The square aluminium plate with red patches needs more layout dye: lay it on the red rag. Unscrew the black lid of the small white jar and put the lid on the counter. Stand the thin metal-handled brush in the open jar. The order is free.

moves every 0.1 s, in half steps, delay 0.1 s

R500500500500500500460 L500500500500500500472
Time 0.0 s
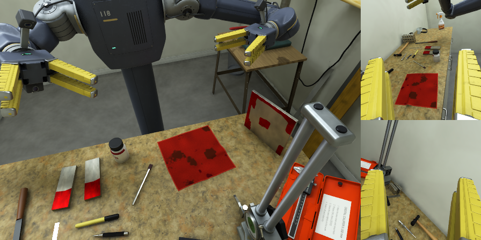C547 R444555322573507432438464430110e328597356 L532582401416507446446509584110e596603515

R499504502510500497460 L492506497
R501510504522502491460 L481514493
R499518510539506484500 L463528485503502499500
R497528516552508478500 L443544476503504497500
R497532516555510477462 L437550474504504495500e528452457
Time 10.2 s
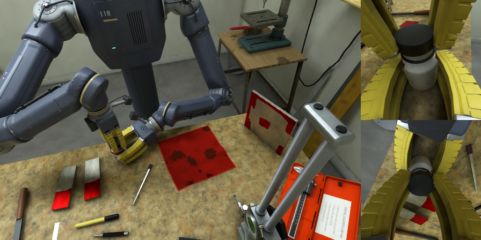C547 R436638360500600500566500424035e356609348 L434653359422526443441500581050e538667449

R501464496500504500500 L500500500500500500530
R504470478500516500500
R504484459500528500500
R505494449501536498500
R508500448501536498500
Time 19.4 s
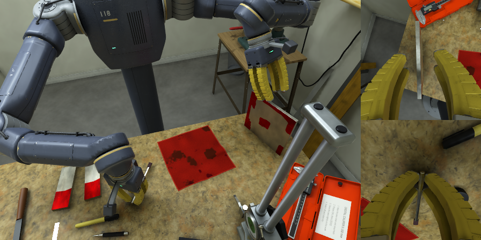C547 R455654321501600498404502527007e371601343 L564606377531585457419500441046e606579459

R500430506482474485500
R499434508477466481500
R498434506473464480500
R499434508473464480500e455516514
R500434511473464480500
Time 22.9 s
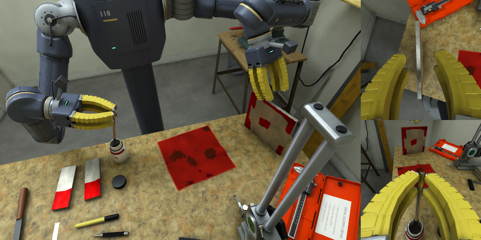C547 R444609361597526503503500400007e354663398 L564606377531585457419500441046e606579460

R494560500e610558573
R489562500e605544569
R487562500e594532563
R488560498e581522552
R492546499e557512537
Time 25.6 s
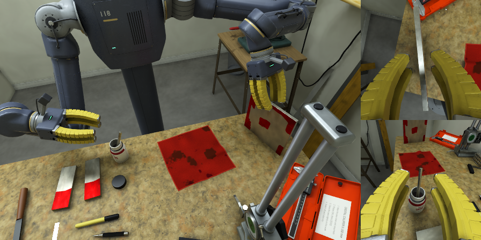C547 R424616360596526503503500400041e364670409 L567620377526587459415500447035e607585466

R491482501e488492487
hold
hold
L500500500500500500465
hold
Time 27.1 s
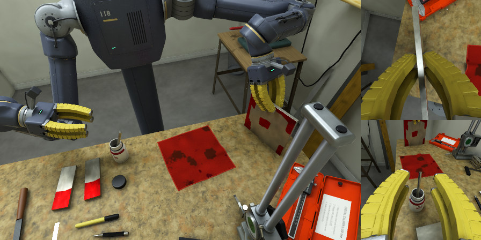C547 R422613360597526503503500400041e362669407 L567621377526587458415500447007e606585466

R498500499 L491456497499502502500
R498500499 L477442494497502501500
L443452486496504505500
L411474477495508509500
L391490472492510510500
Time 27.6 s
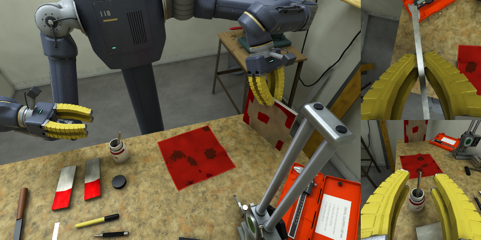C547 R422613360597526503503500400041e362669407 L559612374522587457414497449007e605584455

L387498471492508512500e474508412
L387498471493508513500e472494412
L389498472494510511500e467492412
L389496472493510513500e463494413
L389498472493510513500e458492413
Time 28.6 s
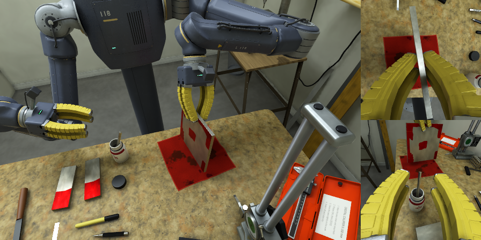C547 R422613360597526503503500400041e362669407 L500612359497584445410474465007e582582408

L445534487493510514500e481556493
L478538496493508513500e503558520
L503534503494504511500e520550539
L532526511494496517500e541552572
L548524519494492523500e551568601
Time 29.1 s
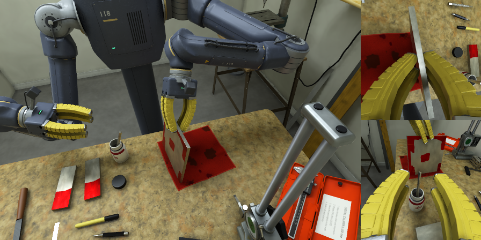C547 R422613360597526503503500400041e362669407 L491621357485580441412463472007e583595413

L559526525494490528500
L559534525494490530500
L555542524492492533500
L553548523494492534500
L550552520494492536500
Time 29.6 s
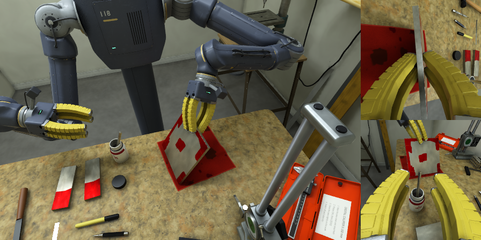C547 R422613360597526503503500400041e362669407 L506630362470570435428439467007e595611449

L545554518492494535500
L539556516492496535500e514508617
L533558514492496535500e508502596
L528558512492496533500e501504575
L520554509494496530500e498506552
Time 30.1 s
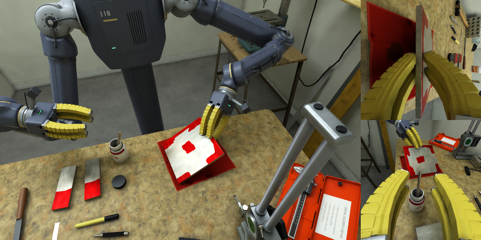C547 R422613360597526503503500400041e362669407 L517647367451550429457415470008e598614477

L513544505496498522500e498504529
L509532503498500516500
L506520502499500510500
L503514503501500504500
hold
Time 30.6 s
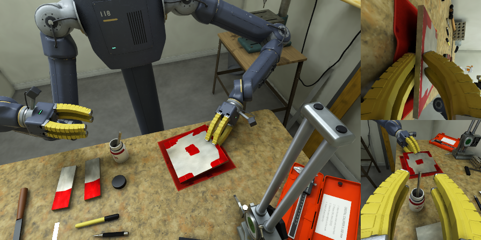C547 R422613360597526503503500400041e362669407 L519654368445540427470409472008e598615482

hold
hold
L500498500502500494519
L500496500503500491533
L499490502506500489500
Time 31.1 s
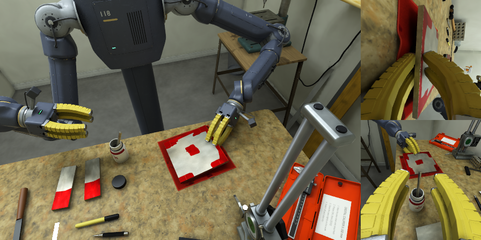C547 R422613360597526503503500400041e362669407 L519655368445542427469409471008e598615482

L499484502507502487540
L499484502506502483530
L502488501507500481522
L504492501507500481500
L504496501507500481500
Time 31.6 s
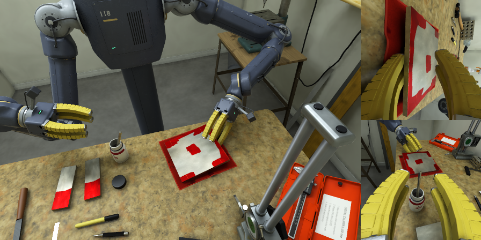C547 R422613360597526503503500400041e362669407 L519650368451552430458416466053e599614479

L504496501507500481500
L506496502508500484500
L506498502507500486500
L506500502506500483500
L509500503507500481500
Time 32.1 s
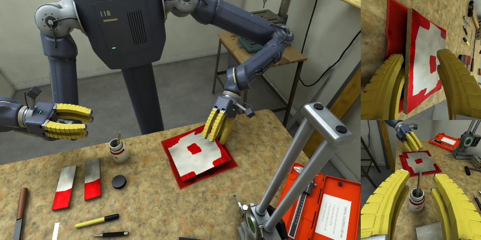C547 R422613360597526503503500400041e362669407 L520650369460563433446425462056e599613474

L513498507508500484500
L510488508506500489500
L508472507
L507452511
L508434513e518454504
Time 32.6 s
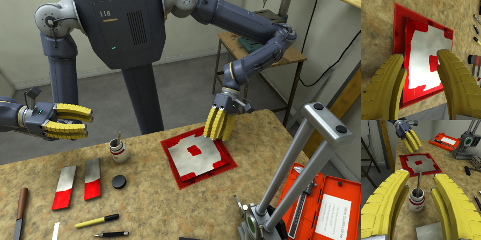C547 R422613360597526503503500400041e362669407 L523646370467569436439432459056e601608472

L509424516
L507426515
L506444513
L504464508
L501482503
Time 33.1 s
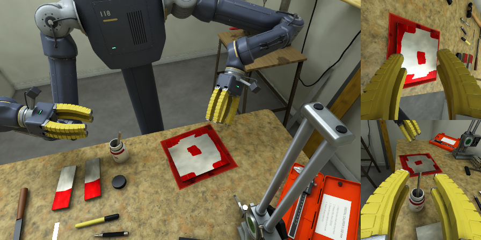C547 R422613360597526503503500400041e362669407 L525629374467569436439433459056e604598473

hold
L500500500
hold
hold
hold
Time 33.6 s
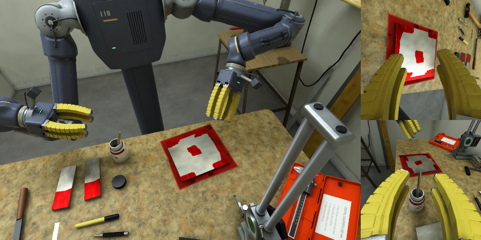C547 R422613360597526503503500400041e362669407 L525627374467569436439432459056e604598473

hold
hold
hold
hold
hold
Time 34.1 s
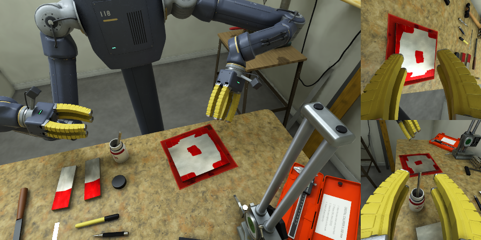C547 R422613360597526503503500400041e362669407 L525627374467569436439432459056e604598473

done
